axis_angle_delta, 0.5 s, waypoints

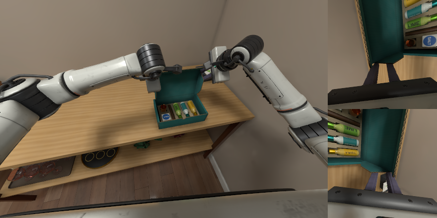R 630 -234 184, 66 11 -74, 74 9 67, 27. L 593 25 183, 67 7 -74, -73 -12 -67, 26. Base. Head -4 50. Camera 147 -5 508, 64 -5 -77, -7 -100 0

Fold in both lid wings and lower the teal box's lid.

right position: -0.8 0.2 -0.6; rotation: 0.83 0.53 0.15 0.5; gripper: 2.7
left position: -0.8 -0.4 -0.6; rotation: -0.89 -0.38 -0.25 0.4; gripper: 2.6
base: 0.0 0.0 0.0
